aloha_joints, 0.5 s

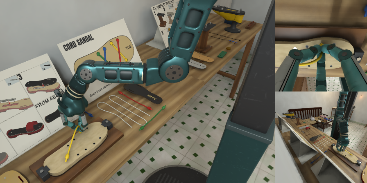R joints -30 5 88 17 -55 153, 406 221 75, 1 0 -100, -62 -79 -1, 2, tips 0 -8 154, 7 4 155, -10 6 154. Torso joints 833. Base. Camera -73 564 669, 42 -67 -62, -85 -52 -1
[-0.529, 0.080, 1.532, 0.293, -0.962, 2.675, 0.01, 0.000, -0.008, 0.154, 0.007, 0.004, 0.155, -0.010, 0.006, 0.154, 0.833, 0.000, 0.000, 0.000]

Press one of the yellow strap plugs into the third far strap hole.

[-0.529, 0.089, 1.458, 0.305, -0.907, 2.654, 0.00, 0.000, 0.004, 0.149, -0.003, -0.002, 0.148, 0.001, 0.000, 0.148, 0.833, 0.000, 0.000, 0.000]
